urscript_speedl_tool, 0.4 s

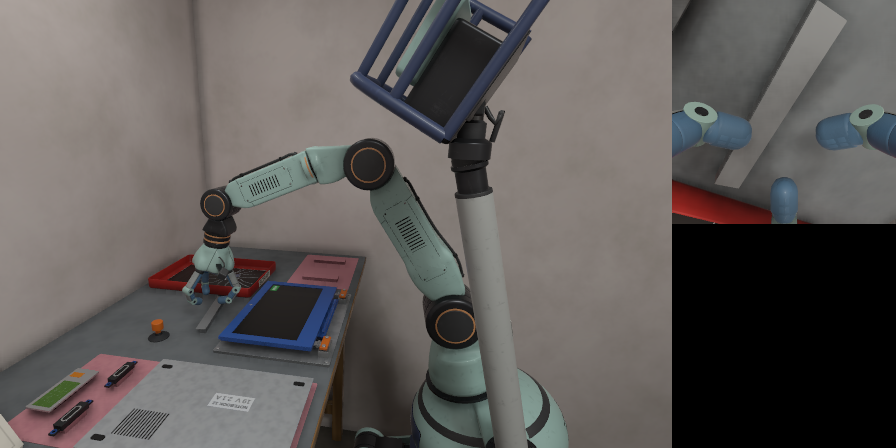R -308 415 813, -20 98 1, -98 -20 0, 43, tips 0 -30 133, 25 15 132, -26 15 133. Base. Camera 435, 0 26 97, 100 -2 0

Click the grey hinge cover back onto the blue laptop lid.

speedl(in_tool([0.003, -0.013, 0.070, -0.01, 0.00, -0.01]), a=5)
rq_move(176)
set_thumb([0.000, 0.000, 0.000])
set_index([0.000, 0.000, 0.000])
set_middle([0.000, 0.000, 0.000])
set_base([0.000, 0.000, 0.000])
